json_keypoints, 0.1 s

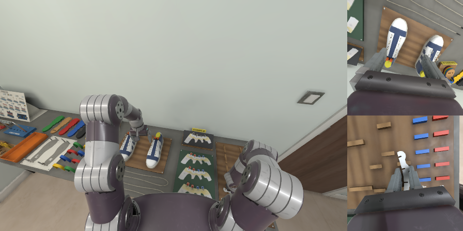R 225 -393 21, -5 -42 -91, -99 13 0, 23. L 455 214 251, 0 0 -100, 0 100 0, 94. Base. Camera 25 1 885, 72 2 -69, 2 -100 0
{"right": {"points": [231.4, -343.3, 129.8, 246.2, -396.0, 20.9, 203.5, -390.6, 21.0]}, "left": {"points": [455.0, 214.0, 370.8, 454.9, 270.9, 250.7, 454.8, 156.9, 250.8]}, "base": [0.0, 0.0, 0.000]}

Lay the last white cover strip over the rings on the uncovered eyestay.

{"right": {"points": [231.2, -343.4, 129.6, 246.5, -396.1, 20.8, 203.8, -390.7, 20.7]}, "left": {"points": [454.9, 213.8, 370.7, 454.8, 270.7, 250.7, 454.7, 156.7, 250.7]}, "base": [0.0, 0.1, 0.000]}
